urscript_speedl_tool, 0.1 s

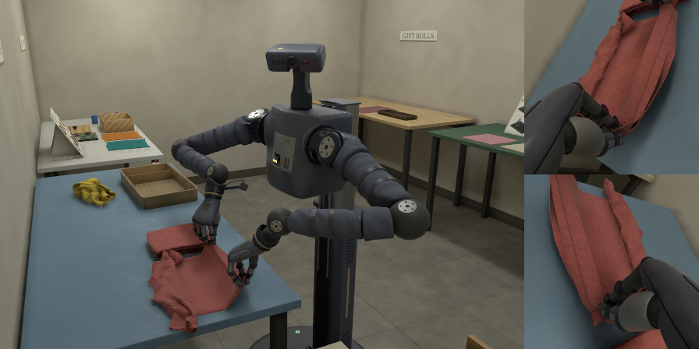R -172 653 1380, 2 100 6, -36 6 -93, 0, tips 14 42 124, 22 46 124, 6 51 126, -12 47 122, -28 49 109. L -58 653 1132, -3 100 1, 95 3 -32, 0, tips 15 -39 126, 21 -52 126, 3 -53 126, -12 -47 122, -28 -49 109. Base. Camera 724, 0 30 96, 100 1 0

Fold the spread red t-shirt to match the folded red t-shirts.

speedl(in_tool([-0.071, 0.056, -0.157, -0.21, 0.00, 0.07]), a=5) # right
rq_move(255) # right
set_thumb([0.000, 0.000, 0.000]) # right
set_index([0.000, 0.000, 0.000]) # right
set_middle([0.000, 0.000, 0.000]) # right
set_ring([0.000, 0.000, 0.000]) # right
set_little([0.000, 0.000, 0.000]) # right
speedl(in_tool([-0.059, -0.078, -0.144, 0.14, 0.01, 0.01]), a=5) # left
rq_move(255) # left
set_thumb([0.000, 0.000, 0.000]) # left
set_index([0.000, 0.000, 0.000]) # left
set_middle([0.000, 0.000, 0.000]) # left
set_ring([0.000, 0.000, 0.000]) # left
set_little([0.000, 0.000, 0.000]) # left
set_base([0.000, 0.000, 0.00])
